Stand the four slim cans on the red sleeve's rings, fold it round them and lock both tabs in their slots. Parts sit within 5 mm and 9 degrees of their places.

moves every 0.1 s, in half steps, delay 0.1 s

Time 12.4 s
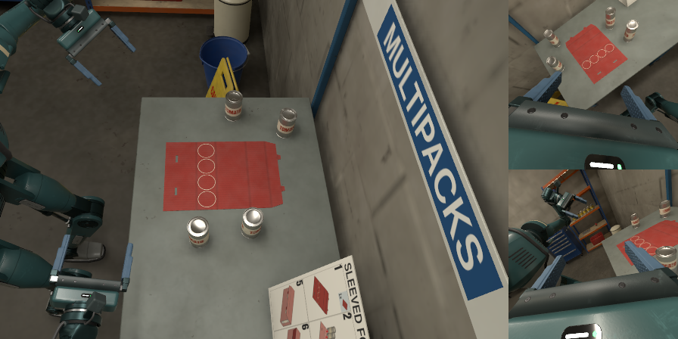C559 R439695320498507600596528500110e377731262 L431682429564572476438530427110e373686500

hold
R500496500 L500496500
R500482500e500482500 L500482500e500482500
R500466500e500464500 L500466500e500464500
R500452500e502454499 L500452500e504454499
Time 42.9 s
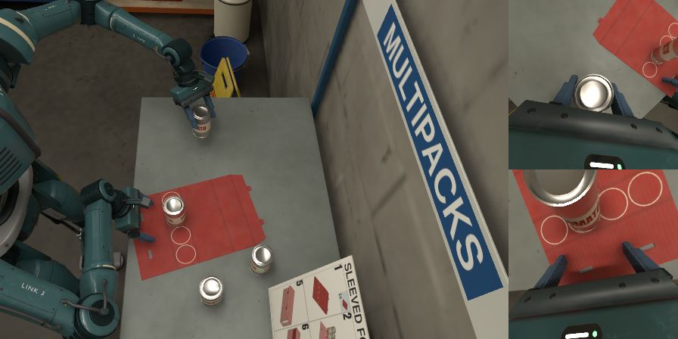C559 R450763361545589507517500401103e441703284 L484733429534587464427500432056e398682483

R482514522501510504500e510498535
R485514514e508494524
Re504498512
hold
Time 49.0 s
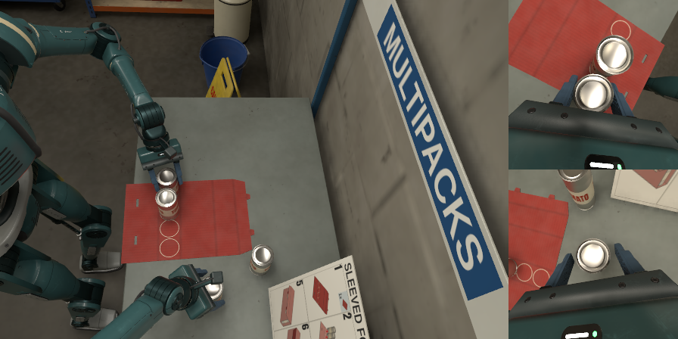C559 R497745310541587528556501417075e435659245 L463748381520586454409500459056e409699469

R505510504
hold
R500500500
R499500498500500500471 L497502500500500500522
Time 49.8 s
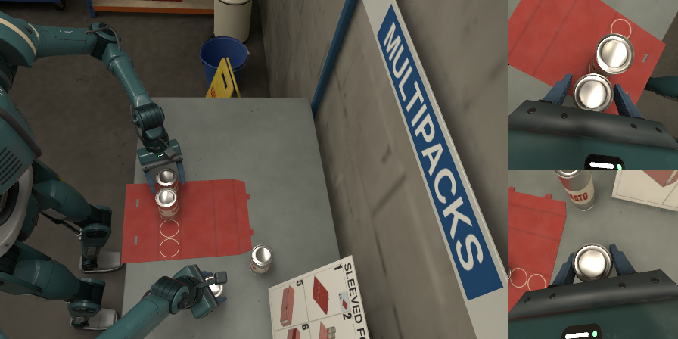C559 R500750312541587528556500417056e437661247 L463749381521587454409500459078e409699469

hold
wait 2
R495470509500486500500 L493472513498500501496
R486444521499472498500 L488446527496502501493
R469450542499464498500 L490434536493504501500
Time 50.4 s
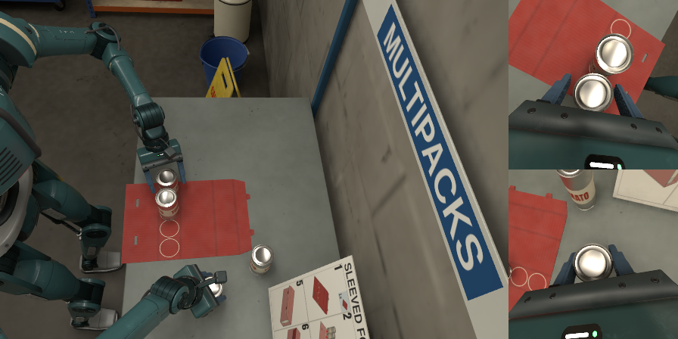C559 R499750312541587528556500417056e436660247 L462749381520587454409500460078e408698470

R452478560500464500500e506482508 L494436535491506502490
R445496573500464500500e519494521 L516442533484508502500
R443500577500462500500e522496521 L537450532477512503489
R440502579500462500500e525502529 L553452532472514504500
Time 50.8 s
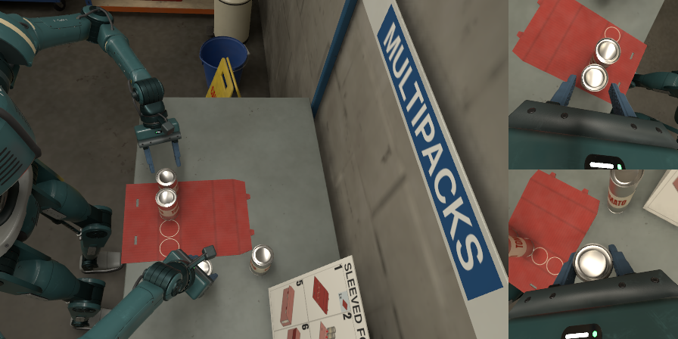C559 R490742324532587539578500437056e438655248 L462734389518583447407496463061e404691477

R440500579500464500500e528498534 L559454530472516504489
R436506577500464500500e529504538 L560458532472516504500
R440500576503464500500e530498542 L563452532471516502489
R438502576501464502500e532500548 L560454532471516502500
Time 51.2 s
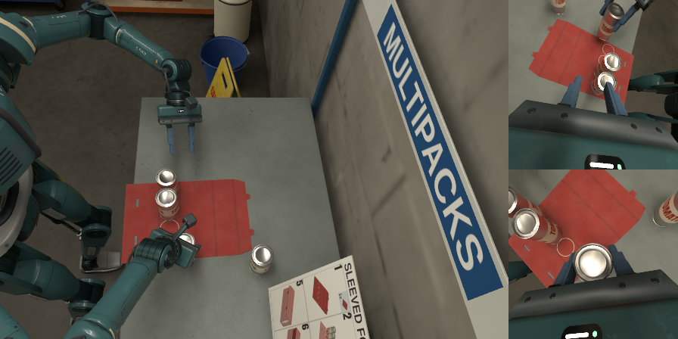C559 R477743340520587545592499460056e443656255 L474724396509571430404488476041e406689477

R444500571500466500500 L556458530474514502500
R464500545500478500500 L535474519483508501500
L512490506
hold
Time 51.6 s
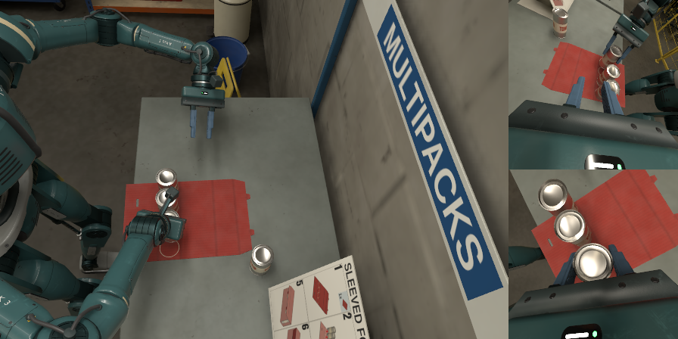C559 R466743354509587549598500482056e449656264 L485716403500557418402483488032e413690472

L499500498500500500500
hold
hold
hold
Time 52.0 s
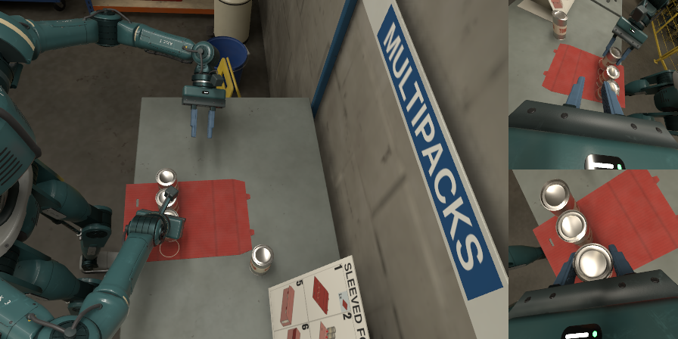C559 R466743354509587549598500483056e449656264 L485715402500556417402483488032e413690472

hold
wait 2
R492512516
R485524529
R488524527
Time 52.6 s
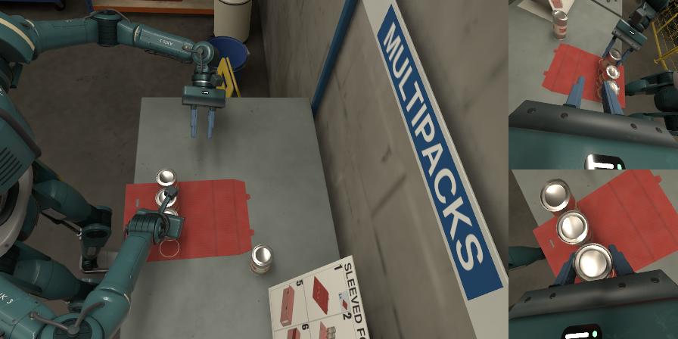C559 R465745356508587549598500482056e450657265 L485715402500556417402483488032e413690472

R495516516
R498508507
R500506503 L500500500
R500504500
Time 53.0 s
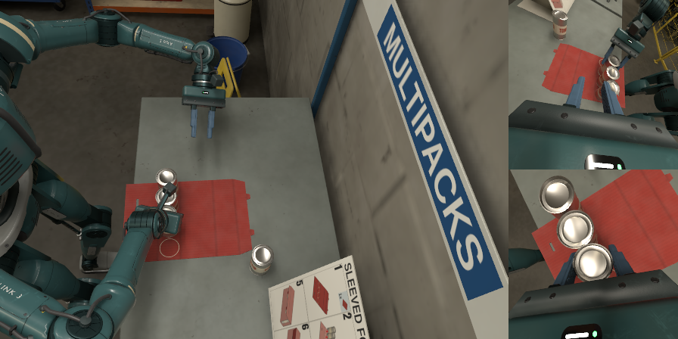C559 R464749359509587549598500482056e451661268 L485715402500556417402483488032e413690472

R500506500500500500522
hold
hold
hold
